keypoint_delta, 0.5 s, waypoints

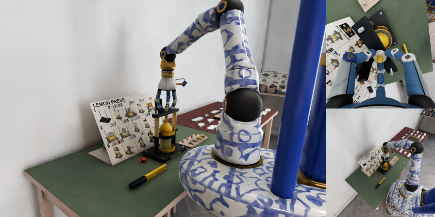R 23 254 1029, 0 100 2, -15 2 -99, 26, tips 0 -21 146, 16 10 146, -19 11 146. Base. Camera 493, 1 24 97, 100 -2 0

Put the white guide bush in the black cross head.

R500506500497499485502499514t500505498i493496497m507497497 B500500500
